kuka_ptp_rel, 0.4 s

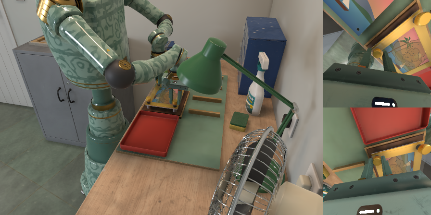R joints 57 24 -81 95 92 -105 -166, 401 -80 963, -1 1 -100, -100 3 1, 24. L joints 48 31 -83 121 87 -115 160, 278 92 965, 0 -1 -100, 59 -81 0, 33. Torso joints 486. Base. Camera 584 -968 1534, -22 80 -56, 97 26 -1

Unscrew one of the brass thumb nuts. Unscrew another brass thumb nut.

R: PTP_REL {A1 0.86, A2 0.14, A3 -1.23, A4 0.09, A5 0.13, A6 1.06, A7 49.81}
R: GRIP(38.6)
L: PTP_REL {A1 0.77, A2 -0.10, A3 -0.87, A4 -0.01, A5 0.19, A6 0.35, A7 -49.13}
L: GRIP(38.8)
